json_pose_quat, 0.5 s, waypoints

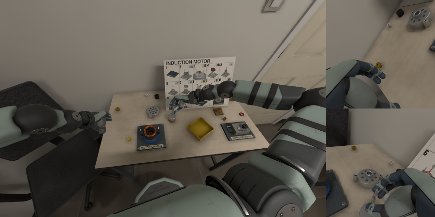R 466 -178 98, -20 54 -82, 94 34 0, 19, tips 13 23 105, 20 55 105, 5 55 105, -8 34 56. L 459 163 110, -1 1 -100, -95 31 1, 48, tips 12 -9 104, 20 -69 105, 5 -70 105, -8 -34 56. Base. Head -16 51. Camera 127 -22 561, 61 -18 -78, -28 -96 0
{"right": {"position": [0.466, -0.178, 0.098], "rotation": [0.245, -0.546, -0.782, -0.172], "gripper": 0.019, "thumb": [0.013, 0.023, 0.105], "index": [0.020, 0.055, 0.105], "middle": [0.005, 0.055, 0.105], "ring": [-0.008, 0.034, 0.056]}, "left": {"position": [0.459, 0.163, 0.110], "rotation": [0.001, 0.587, -0.810, -0.008], "gripper": 0.048, "thumb": [0.012, -0.009, 0.104], "index": [0.020, -0.069, 0.105], "middle": [0.005, -0.070, 0.105], "ring": [-0.008, -0.034, 0.056]}, "base": [0.000, 0.000, 0.000], "head": [-0.282, 0.885]}

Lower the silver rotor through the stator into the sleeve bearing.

{"right": {"gripper": 0.002, "thumb": [0.013, 0.032, 0.105], "index": [0.020, 0.044, 0.106], "middle": [0.005, 0.045, 0.105], "ring": [-0.009, 0.034, 0.056]}, "left": {"rotation": [0.000, 0.586, -0.810, -0.009], "thumb": [0.013, -0.008, 0.104], "middle": [0.005, -0.069, 0.105], "ring": [-0.008, -0.034, 0.055]}}
